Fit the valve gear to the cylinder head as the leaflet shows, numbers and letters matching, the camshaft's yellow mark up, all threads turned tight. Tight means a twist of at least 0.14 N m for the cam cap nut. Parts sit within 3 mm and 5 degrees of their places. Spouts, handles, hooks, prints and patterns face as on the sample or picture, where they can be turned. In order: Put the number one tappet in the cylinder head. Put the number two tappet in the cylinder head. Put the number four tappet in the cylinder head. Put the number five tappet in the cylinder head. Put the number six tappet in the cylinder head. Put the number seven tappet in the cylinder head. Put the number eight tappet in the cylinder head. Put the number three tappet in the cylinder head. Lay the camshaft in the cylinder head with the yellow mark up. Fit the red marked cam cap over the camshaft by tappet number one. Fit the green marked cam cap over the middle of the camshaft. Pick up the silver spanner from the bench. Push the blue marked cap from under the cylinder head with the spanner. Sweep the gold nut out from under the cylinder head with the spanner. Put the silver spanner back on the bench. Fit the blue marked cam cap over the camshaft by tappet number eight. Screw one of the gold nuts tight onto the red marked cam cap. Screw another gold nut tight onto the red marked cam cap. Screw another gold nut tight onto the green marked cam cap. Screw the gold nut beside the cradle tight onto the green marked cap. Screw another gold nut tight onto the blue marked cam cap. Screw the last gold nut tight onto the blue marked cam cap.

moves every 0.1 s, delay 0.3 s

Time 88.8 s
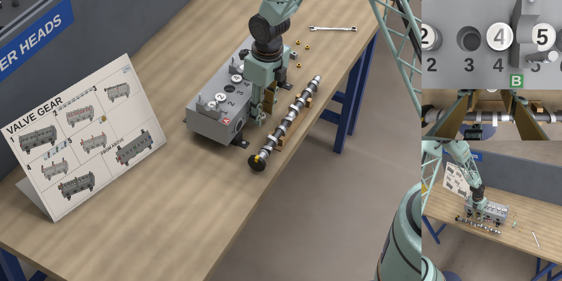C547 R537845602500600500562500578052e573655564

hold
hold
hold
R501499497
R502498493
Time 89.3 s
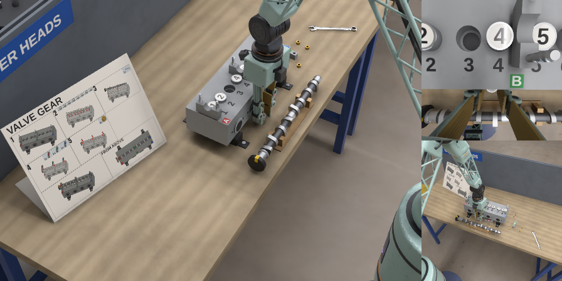C547 R537845602500600500562500578033e573655564

R503497488
R504498484
R504500484
R503500487
R502499492
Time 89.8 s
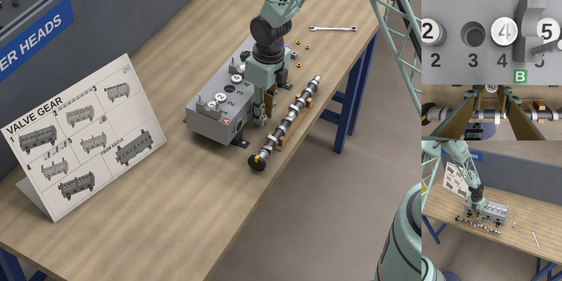C547 R538844598500600500562500578033e574653561

hold
hold
hold
R500495500
R500489500
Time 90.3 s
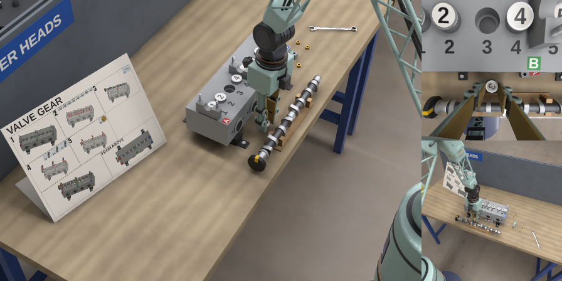C547 R539844593500600500562500579033e574652559

R500479500
R499472500500499500500
R498465501500495500500
R497462502500492500500
R495460503499488500500
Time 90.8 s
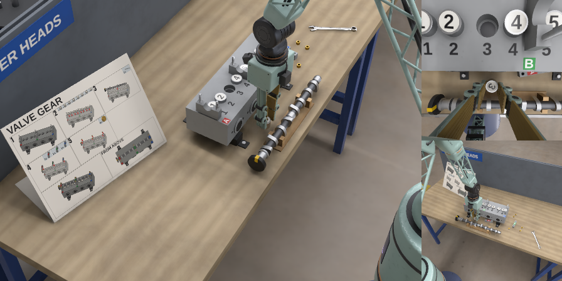C547 R539838594500600500562500579033e579647555

R492461505499484500500
R491466505500482499500
R491473505500482499500
R491483505500481500500
R491492505500481500500
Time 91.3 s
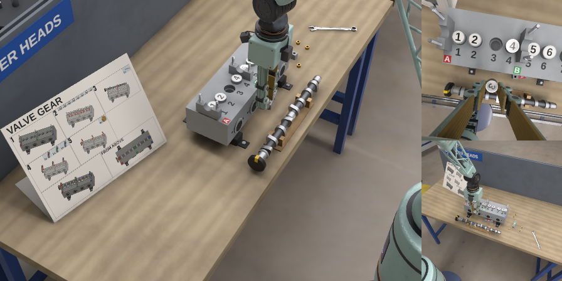C547 R536819595499600500546500589033e588639546

R491498505500482500500
R491498505500482500500
R492499505500482501500
R492499504500482501500
R492499504500482500500
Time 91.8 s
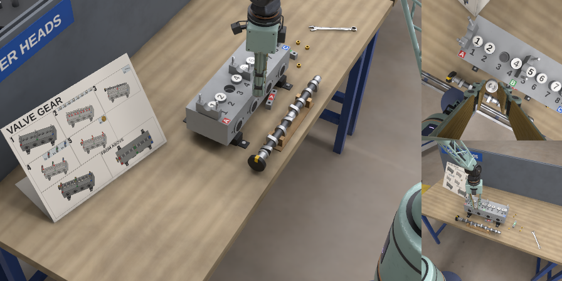C547 R531810598501600500509500600033e588638544

R491498505500482500500
R491498505500482501500
R492498505500482501500
R492499505501482500500
R492499505501482500500
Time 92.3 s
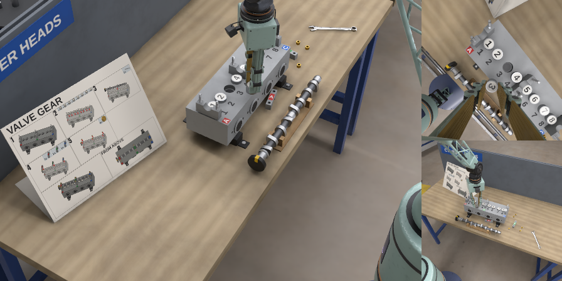C547 R526809600500600500474500597033e586640545

R491499504500482500500
R491499504500482501500
R491499505500482501500
R492498505500482501500
R492498505500482500500
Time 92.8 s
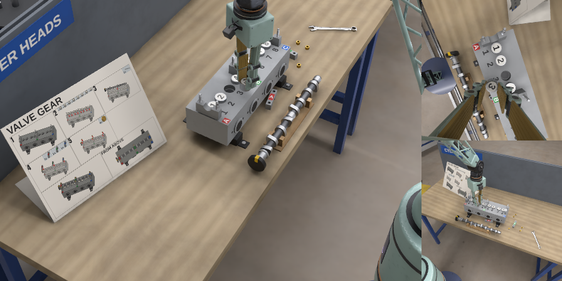C547 R522809603500600500443500582033e583641546

R492499504501482500500
R491499505501482500500
R491500505500482501500
R492500505500482501500
R492500504500482500500
